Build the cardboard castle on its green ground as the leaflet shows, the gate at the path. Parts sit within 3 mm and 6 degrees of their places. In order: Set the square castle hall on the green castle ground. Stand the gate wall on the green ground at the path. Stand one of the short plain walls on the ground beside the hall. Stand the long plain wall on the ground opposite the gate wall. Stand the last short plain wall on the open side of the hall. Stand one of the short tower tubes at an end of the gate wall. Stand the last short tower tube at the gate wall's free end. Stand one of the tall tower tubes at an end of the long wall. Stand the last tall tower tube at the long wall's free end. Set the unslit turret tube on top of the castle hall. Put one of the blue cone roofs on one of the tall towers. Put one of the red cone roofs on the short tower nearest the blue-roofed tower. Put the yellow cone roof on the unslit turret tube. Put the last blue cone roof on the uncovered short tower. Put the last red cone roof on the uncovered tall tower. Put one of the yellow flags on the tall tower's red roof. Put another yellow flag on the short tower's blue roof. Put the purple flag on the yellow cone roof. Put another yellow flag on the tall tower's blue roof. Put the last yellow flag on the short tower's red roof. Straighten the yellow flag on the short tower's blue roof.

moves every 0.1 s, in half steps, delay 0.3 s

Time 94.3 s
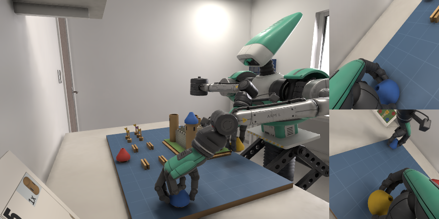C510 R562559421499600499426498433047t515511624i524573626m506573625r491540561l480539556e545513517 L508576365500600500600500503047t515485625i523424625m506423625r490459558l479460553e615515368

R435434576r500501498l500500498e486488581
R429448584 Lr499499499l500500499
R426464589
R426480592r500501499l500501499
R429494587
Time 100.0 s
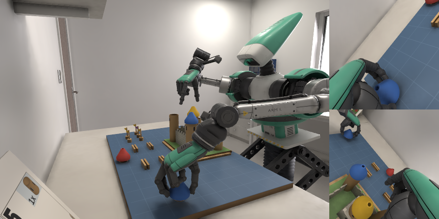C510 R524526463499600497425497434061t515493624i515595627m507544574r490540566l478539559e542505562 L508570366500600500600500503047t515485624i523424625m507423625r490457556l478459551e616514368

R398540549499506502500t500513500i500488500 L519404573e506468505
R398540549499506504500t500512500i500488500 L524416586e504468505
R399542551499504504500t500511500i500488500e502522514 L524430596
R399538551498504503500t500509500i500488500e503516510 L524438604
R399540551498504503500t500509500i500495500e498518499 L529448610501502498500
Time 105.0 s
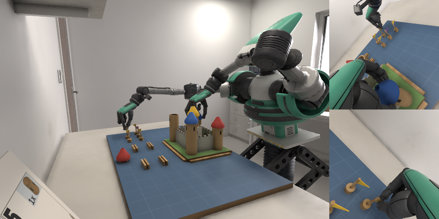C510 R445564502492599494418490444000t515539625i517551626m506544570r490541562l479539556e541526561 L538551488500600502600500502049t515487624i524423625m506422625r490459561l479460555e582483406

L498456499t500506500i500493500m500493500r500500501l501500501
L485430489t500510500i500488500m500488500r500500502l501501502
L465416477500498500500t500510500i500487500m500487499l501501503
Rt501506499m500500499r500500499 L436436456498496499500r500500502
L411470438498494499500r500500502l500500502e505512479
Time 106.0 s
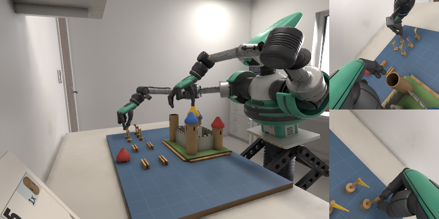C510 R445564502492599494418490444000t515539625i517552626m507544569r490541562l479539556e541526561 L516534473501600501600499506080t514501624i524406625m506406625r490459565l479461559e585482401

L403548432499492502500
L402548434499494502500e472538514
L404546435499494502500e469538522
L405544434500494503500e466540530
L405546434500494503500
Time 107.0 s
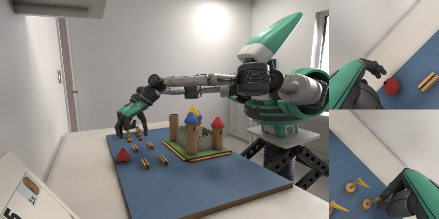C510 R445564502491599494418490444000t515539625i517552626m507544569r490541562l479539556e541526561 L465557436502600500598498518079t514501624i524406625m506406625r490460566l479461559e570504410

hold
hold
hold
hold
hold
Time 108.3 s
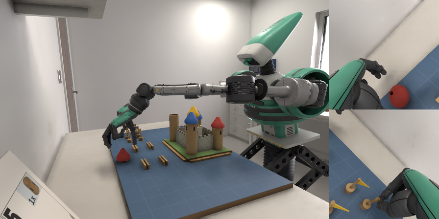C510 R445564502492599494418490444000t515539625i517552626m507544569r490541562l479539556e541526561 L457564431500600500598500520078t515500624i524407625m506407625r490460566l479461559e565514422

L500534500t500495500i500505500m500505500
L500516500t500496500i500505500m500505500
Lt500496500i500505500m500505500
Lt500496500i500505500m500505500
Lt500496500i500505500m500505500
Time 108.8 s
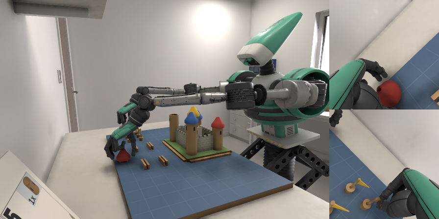C510 R445564502492599494418490444000t515539625i517552626m507544569r490541562l479539556e541526561 L457575431500600500598500520062t515493624i524416625m506415625r490460566l479461559e565519422

L500500500t500496500i500505500m500505500
Lt500496500i500505500m500505500
Lt500499500i500501500m500501500
Lt500495500i500502500m500501500
Lt501490499i499503499m500503499r500500497l500500498
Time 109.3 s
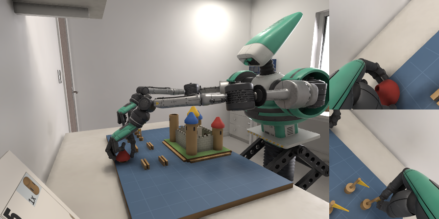C510 R445564502492599494418490444000t515539625i517552626m507544569r490541562l479539556e541526561 L457576431500600500598500520050t515488624i524423625m506422625r490460566l479461559e565520422

Lt501487498i499505499m500505498l501500497
Lr500500497
Lt500488498i500507499m500507498r500500497l501499497
Lt500489499m500507499r500500497
Ll500500498
Li499507499r500499497l500500498
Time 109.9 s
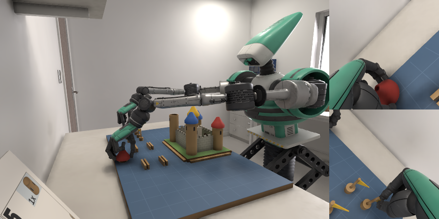C510 R445564502492599494418490444000t515539625i517552626m507544569r490541562l479539556e541526561 L457576431500600500598500520047t515486624i524424625m506423625r490460563l479461557e565520422

L501498498
hold
Lt501487499r500499498l500499498
hold
hold
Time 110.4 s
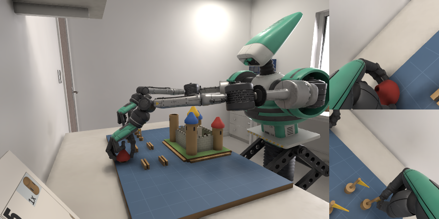C510 R445564502492599494418490444000t515539625i517552626m507544569r490541562l479539556e541526561 L457576431500600500598500520047t515487624i524425625m506424625r490459558l479460553e565520422

L508484506r499499499l500499499
L517466515e512466467
L538448533e520444448
L560440551500500500500e527434443
L573434563e531432451
L578434566500500500500e527438466
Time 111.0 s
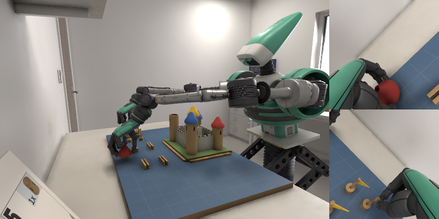C510 R445564502492599494418490444000t515539625i517552626m507544569r490541562l479539556e541526561 L460571433500600500598500520047t515486624i524425625m506424625r490458556l478458551e565516418

L580432567e526440477
L578430569
L578432569
L577432568
L578432569e520454507
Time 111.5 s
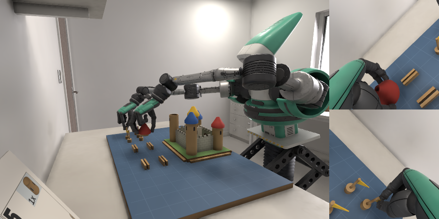C510 R445564502492599494418490444000t515539625i517552626m507544569r490541562l479539556e541526561 L479554450499600500598501520047t515486624i524425625m506424625r490458556l478458551e573499407

L580438570e517454515
L579454572e514460518
L574472568
L550502544
L520520520
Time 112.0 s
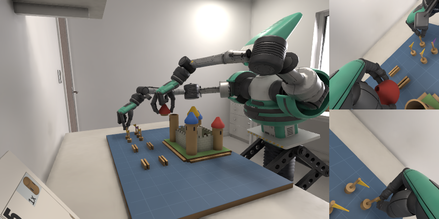C510 R445564502492599494418490444000t515539625i517552626m507544569r490541562l479539556e541526561 L500537469499600500598501520047t515486624i524425625m506424625r490458556l478458551e579486407

L505522506
L502512501
hold
L502500501
hold
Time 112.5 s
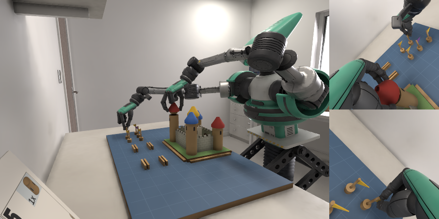C510 R445564502492599494418490444000t515539625i517552626m507544569r490541562l479539556e541526561 L509539477500600500598500520047t515486624i524425625m506424625r490458556l478458551e579483409

hold
L500502500t501489499i499505500m500505499r500499499
L500504500498500499500t501491499i499504500m500504499
L499508502t501492499r500499500
L497512500t501493499i500503499m500503499r500500501l501501501
L498516499t500494499r500501502
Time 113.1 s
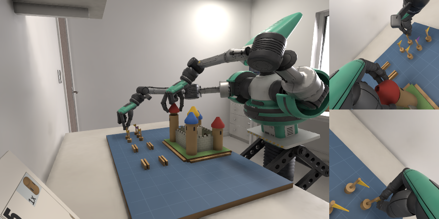C510 R445564502492599494418490444000t515539625i517552626m507544569r490541562l479539556e541526561 L509539477500600500598500520047t515486624i524425625m506424625r490457556l478458551e579484409

L500514497t500494500r500501502l501501502
L501508498t500495500m500502500r500501502
Li500502500r500501502l500500502
hold
Lr500500502
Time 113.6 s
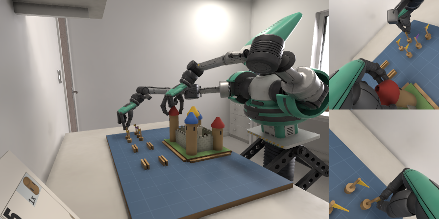C510 R445564502492599494418490444000t515539625i517552626m507544569r490541562l479539556e541526561 L508543477501600500598499520048t515487624i524425625m506424625r490458558l479459552e578485409

Lt500496500i500502500r500500501
L500500500t500499500i500501500m500501500r500500499
R500496500 L500498500t500501500i500499500m500499500r500500499
R500480500 Lt500501500
R503458500500502500500 L500494500t500502500i500498500m500498500
R512428497 L500480500t500503500i500497500m500497500
R527408490502504501500e502456514 L502460497t500505500i500492500m500493500r500500501e512484501
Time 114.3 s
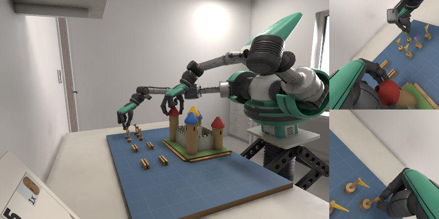C510 R445564502492599494418490444000t515539625i517552626m507544569r490541562l479539556e541526561 L508543477501600500598499520050t515488624i524423625m506423626r490459559l478459554e578485409

R551400480502508501500 L508436481t500508500i500489500m500489500r500500502l500500502e523474489
R574404472502512501500 L517422460t500505500
R591416467504514501500 L527440428r500500502
R600426461504514501500 L534470401r500500502l500500502
R607438459502516501500 L539496388r500500502e564514411
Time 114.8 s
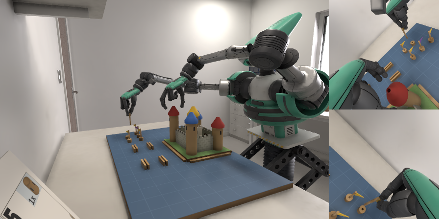C510 R453543499491599495416489448000t515539625i517552626m507544569r490541562l479539556e542518565 L509532474500600500598500520066t515495624i524414625m506413626r490459561l478459555e581482409

R609444458502516501500 L540510386r500500502e572520414
R612450458503516500500 L541516389r500500502l500500501e573532420
R615454457504518501500 L540522390e574544425
R612456458503516502500e501458478 L538522389r500500502e578546433
R604462459502514501500e501460471 L538524389r500501501l501501501e581552440
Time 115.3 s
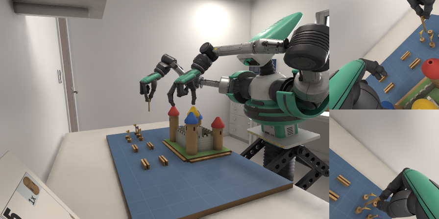C510 R481525489487599498409488460000t515539625i517552626m507544569r490541562l479539556e545509572 L519528447500600500598500520070t515496624i524411625m506410626r490459564l478459557e596484388

R574478472502512501500e499472474 L540524390r500501501e585556448
R545498483 L540526390e586562456
R519506491501502498500 L539524392e582560468
R508502496 L536522393l500501501
L536522395500500500500
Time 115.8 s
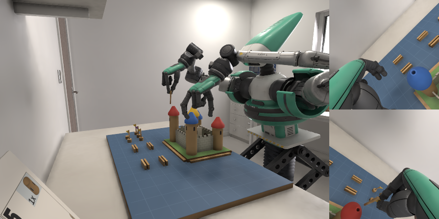C510 R506516480485599502405486472000t515539625i517552626m507544569r490541562l479539556e545500567 L530535417500600500598500519070t515496624i524411625m506410626r490460566l478460559e618497371

L535524404
L527520428
L516518457
L506510482
hold
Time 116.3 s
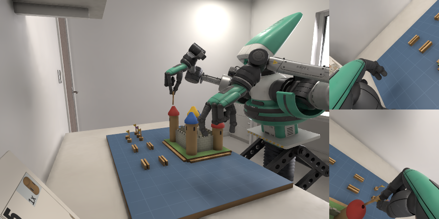C510 R508517479486599502405487472000t515539625i517552626m507544569r490541562l479539556e545499566 L540541390500600501598500519070t515496624i524411625m506410626r490460566l478461560e639513365

L500500500
hold
R500500500501502498500
R499504502502506494500
R500506503501508491500
R500508503
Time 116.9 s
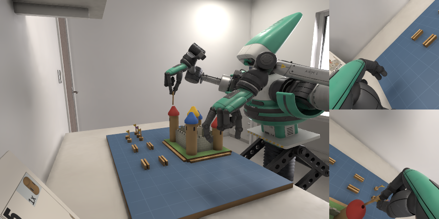C510 R507517479486599502405487472000t515539625i517552626m507544569r490541562l479539556e545499566 L541543386500600500598500519070t515496624i524411625m506410626r490460566l478461560e643517365

R500506500501502498500
R500510500
R500516500
R500518503
R500516503
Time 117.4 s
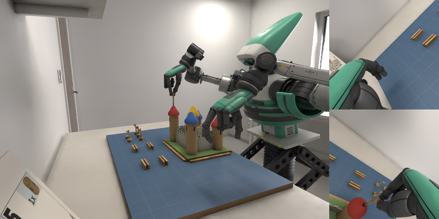C510 R507519479491599504403492476000t515539625i517552626m507544569r490541562l479539556e545500564 L541543386500600500598500519070t515496624i524411625m506410626r490460566l478461560e643517365

R500510500
R500504500
hold
hold
Rt501503499i500498500
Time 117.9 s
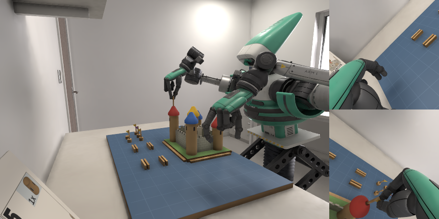C510 R507522479491599504403492476000t515539625i517552626m507544569r490541562l479539556e544501565 L541543386500600500598500519070t515496624i524411625m506410626r490460566l478461560e643517365

R500498500t500499500i500501500
hold
Rt500498500i500501500
R500498500t500498500i500502500
R500494500t500497500i500503500
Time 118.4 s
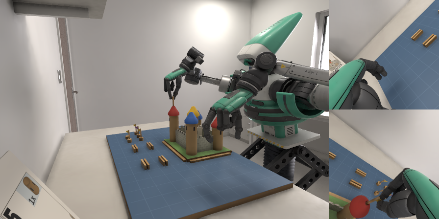C510 R507522479491599504403492476000t515538625i517553626m507544569r490541562l479539556e544501565 L541543386500600500598500519070t515496624i524411625m506410626r490460566l478461560e643517365

R500478500t500493500i499508500m500500502r500500502l500500501
R496462505t500491500i498511500m500500504l500500502
R474462523498494499500m500500502
R447476543498488499500t500496499m500500502r500500502l500500502
R426514558496486499500m500500502e511522550
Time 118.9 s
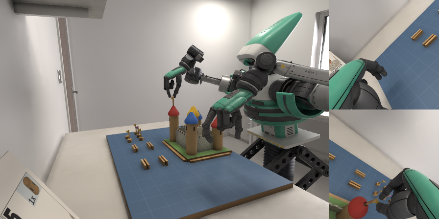C510 R507519480490599504403492476003t515533625i516558626m507543570r490541562l479539557e544501565 L541543386500600500598500519070t515496624i524411625m506410626r490460566l478461560e643517365

R420550563496484499500r500500502
R419572565496484499500r500499501
R420576563497484500500
R420576563497484500500l501500501
R423574563497484500500
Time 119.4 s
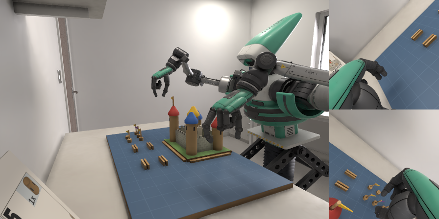C510 R490522492491600501406492465012t515528624i515565626m507543574r490541565l478539559e546504574 L541543386500600500598500519070t515496624i524411625m506410626r490460566l478461560e643517365

R423574563496484502500
R421576561496484502500e505532511
R422574560497484500500e500528500
R430568556497486500500e496526492
R449554540497490500500
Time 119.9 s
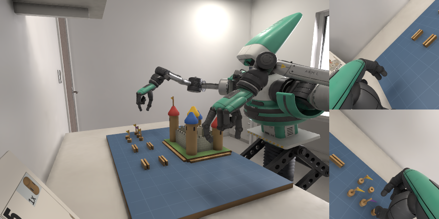C510 R469543509491600497413491452012t515528624i515565626m507544574r490540566l479539560e549517583 L541543386500600500598500519070t515496624i524411625m506410626r490460566l478461560e643517365

R469536522496494502500
R489520509
R498506503
R500498500
hold
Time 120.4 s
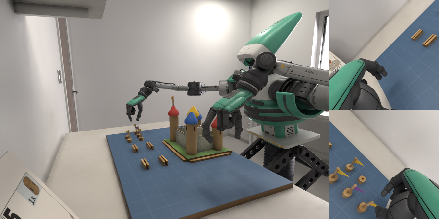C510 R454558520492599494418490444012t515528624i515565626m507544574r490540566l479539560e548523582 L541543386500600500598500519070t515496624i524411625m506410626r490460566l478461560e643516365

hold
hold
R501498498
R501496498
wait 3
R500514503t501505500i501493499
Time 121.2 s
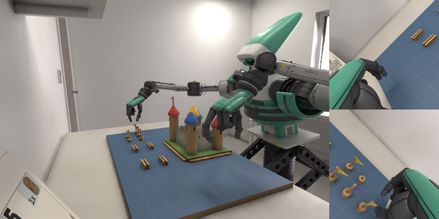C510 R454558520491599494418489444012t515528624i515565626m507544574r490540566l479539560e548524582 L541543386500600500598500519070t515496624i524411625m506410626r490460566l478461560e643516365

R500528503503500500500
R499532502t500504500
R500528500t500504500i500496500
R500518500t500503500
Rt500504500i500497500
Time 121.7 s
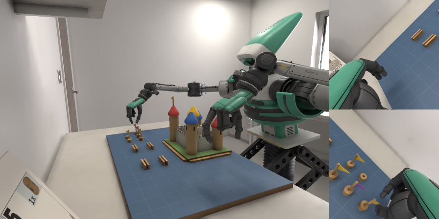C510 R454561520491599495418490444005t515532624i516560625m507544574r490540566l479539560e549525582 L541543386500600500598500519070t515496624i524411625m506410626r490460566l478461560e643516365

Rt500504500i501496500
Rt500504500
Rt500504500i501496500
Rt500504500i500496500
Rt500504500
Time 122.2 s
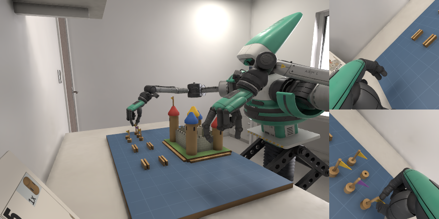C510 R454564520492600495418490444000t515537624i516555625m507544574r490540566l479539560e549526581 L541543386500600500598500519070t515496624i524411625m506410626r490460566l478461560e643516365

Rt500503499i500497499m500500499l500500499
Rm500500498r500501498l500500498
Rt500506498i501494498m500500497l500500497
R502498501m500500497r500500497
R502482501r500500498l500500498
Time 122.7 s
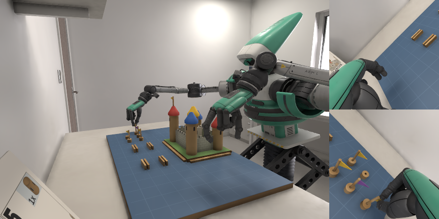C510 R454564520491600495418490444000t515539625i516553626m507544574r490540566l479539559e549526581 L541543386500600500598500519070t515496624i524411625m506410626r490460566l478461560e643516365

R503462500
R508436496
R521420491500502500500e501468506
R546414484502504501500e512462521
R571418477502506501500
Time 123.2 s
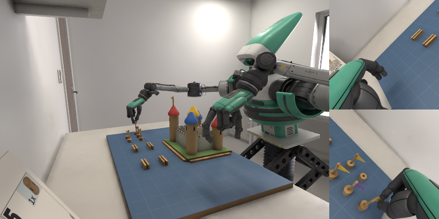C510 R455559520492600495418490444000t515540624i516553626m507544570r490540562l479539556e549525582 L541543386500600500598500519070t515496624i524411625m506410626r490460566l478461560e643516365

R588428470502510501500
R597442464502510501500
R603454463502510501500
R607464461503512500500
R610470461503512500500e509480509
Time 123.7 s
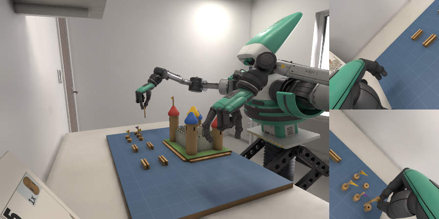C510 R471538514489599496415489449000t515540624i516553626m507544570r490540562l479539556e552517587 L541543386500600500598500519070t515496624i524411625m506410626r490460566l478461560e643516365

R610474461502512501500e506476505
R611476459502512501500e499476494
R611476459503510500500e492474484
R611478459503510500500e486472475
R611480459502512501500e481468464
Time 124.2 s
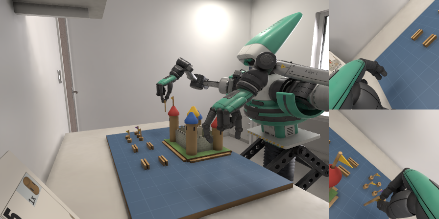C510 R500529504487599499410488458000t515540624i516553626m507544570r490540562l479539556e556512592 L541543386500600500598500519070t515496624i524411625m506410626r490460566l478461560e643517365

R607480461502512501500e478464455
R597484464503510500500e476462451
R568496475503506500500
R538508485
R516508495501502498500
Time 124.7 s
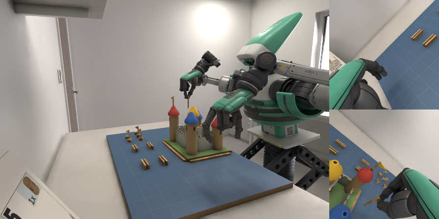C510 R529524494485599501406486468000t515540624i516553626m507544570r490540562l479539556e552504585 L541543386500600500598500519070t515496624i524411625m506410626r490460566l478461560e643516365

R507504497
R504502498500500500500
R503500500
Rt501505499m500500499r499501499
hold
